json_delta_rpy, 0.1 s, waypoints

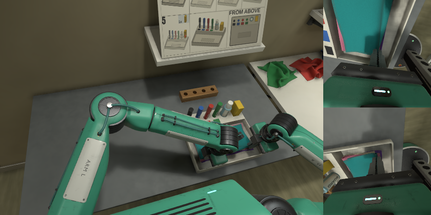R 318 -476 846, 11 0 -99, -99 1 -11, 3. L 321 -266 845, 10 1 -99, -99 1 -10, 3. Base. Camera 110 36 1601, 53 -20 -82, -27 -96 6

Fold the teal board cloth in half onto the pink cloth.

{"right": {"position": {"x": 0.3, "y": 0.0, "z": 0.1}, "grip": 0.18}, "left": {"position": {"x": -0.1, "y": 0.1, "z": 1.1}, "rotation": {"roll": 0.0, "pitch": 0.5, "yaw": 0.1}, "grip": 0.18}, "base": {"forward": 0.7, "left": 0.3, "turn_left": 0.0}}
